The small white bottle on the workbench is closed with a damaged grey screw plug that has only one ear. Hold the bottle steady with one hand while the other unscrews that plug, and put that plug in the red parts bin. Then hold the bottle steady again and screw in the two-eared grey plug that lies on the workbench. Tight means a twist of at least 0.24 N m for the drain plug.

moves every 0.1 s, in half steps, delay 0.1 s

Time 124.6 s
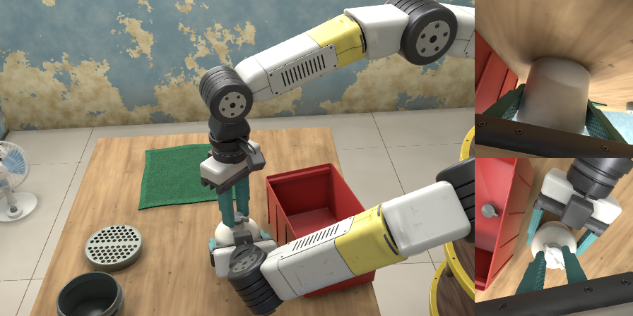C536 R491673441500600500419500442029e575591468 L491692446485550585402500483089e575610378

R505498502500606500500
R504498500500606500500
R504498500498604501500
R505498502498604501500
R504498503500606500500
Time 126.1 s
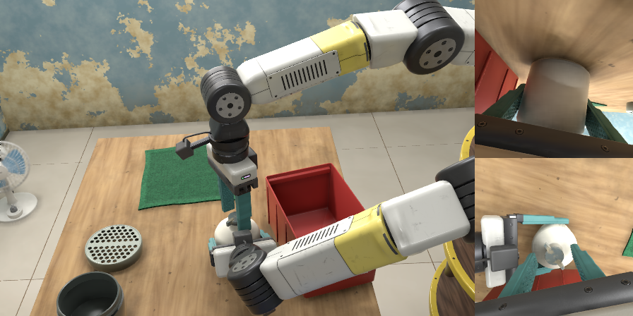C536 R491673441500600500454500589058e576593463 L490692446485550585402500483089e575610379

R505498504498442501500
R505498504500418500500
R504498503501404502500
R504498503501398502500
R504496503500396500500
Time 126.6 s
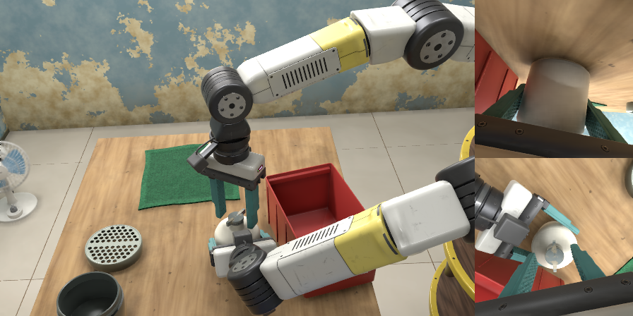C536 R492673441500600500402500522058e576591465 L490692446485550585402500483089e575610379

R504498503499396498500
R504498503500394500500
R504500503500394500500
R503498501500396500500
R504498503500396500500
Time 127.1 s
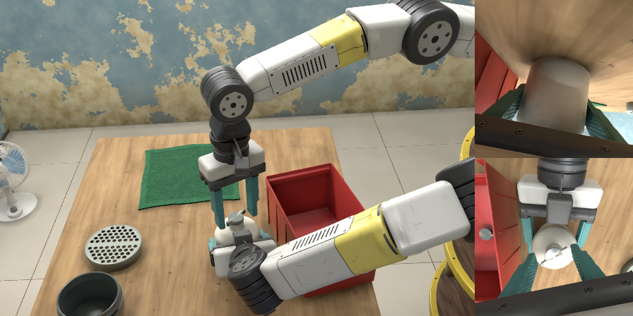C536 R491673441500600500422500437058e575591468 L490692446485550585402500483089e575610379

R504498503500396500500
R504498503499396498500
R504498503499396498500
R504498503500396500500
R505500502498396501500
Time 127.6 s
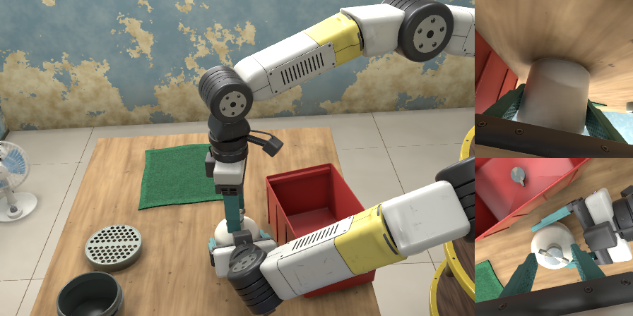C536 R491673441500600500519500402058e574592471 L490692446485550585402500483089e575610379

R505498502500396500500
R504498503500396500500
R504498503500394500500
R504498503500394500500
R504498503500396500500
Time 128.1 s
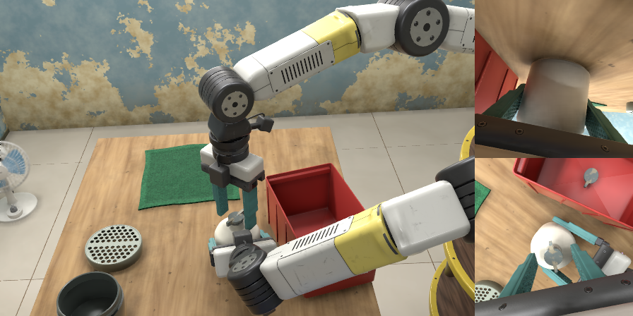C536 R492673441500600500593500463058e573592474 L490692446485550585402500483089e575610379

R504498503500396500500
R504498503498396501500
R503498501498396501500
R504498503500396500500
R504500503500396500500
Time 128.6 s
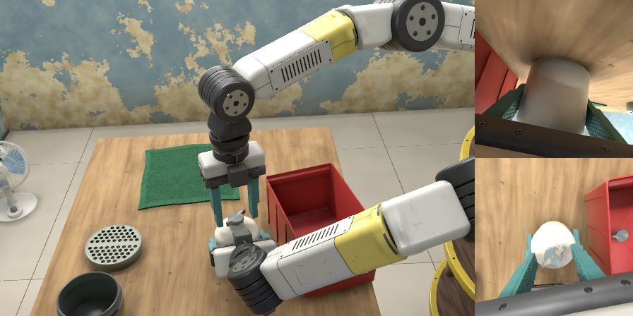C536 R492673441500600500587500549058e572593476 L490692446485550585402500483089e575610379

R504500503500396500500
R504498503500394500500
R504498503500394500500
R504498503498398501500
R503498501498412501500
